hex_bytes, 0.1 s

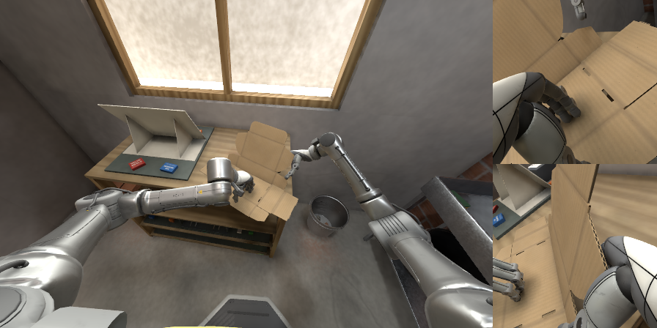R 157 547 496, -60 60 -52, -45 28 85, 59, tips 12 13 134, 25 89 136, 7 88 135, -11 89 131. L -14 593 407, -5 100 -7, -63 -9 -77, 62, tips 12 -11 134, 25 -88 136, 6 -90 135, -11 -92 131. Base. Head 3 45. Camera 1395, 0 71 71, 100 0 0

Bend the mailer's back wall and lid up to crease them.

8557B48517597857F371B8008008008008008008008008008008008008008008008008008005EF800800800800800800800800800800800800800800800800800
